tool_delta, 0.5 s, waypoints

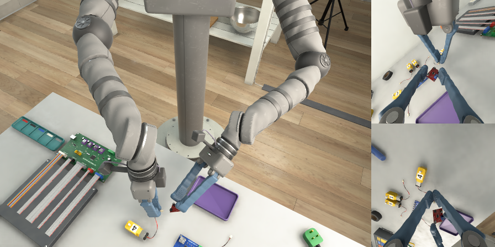R -90 674 236, 6 98 -21, 1 21 98, 0. L -21 652 253, -66 44 -61, -31 58 75, 31. Camera 724, -1 79 61, 100 1 0

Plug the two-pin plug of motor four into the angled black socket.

R499500500500499503500 L505506510500500500469
